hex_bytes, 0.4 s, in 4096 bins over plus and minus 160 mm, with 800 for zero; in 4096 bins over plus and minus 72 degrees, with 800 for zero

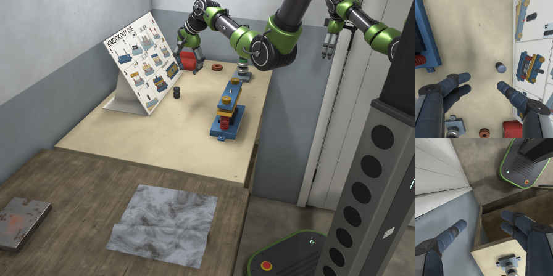R 531 504 1418, 0 100 0, -50 0 -87, 60, tips 0 -39 145, 12 38 146, -12 38 146. L -51 532 1267, 1 100 0, -90 1 44, 45, tips 0 32 145, 12 -31 146, -12 -30 146. Base. Camera 671, 2 56 83, 100 -4 0

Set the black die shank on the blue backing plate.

8027FE8008008008008638008008008008008008008008007E594EA77805807784A418008008008008008008007F180D7FC7FE800
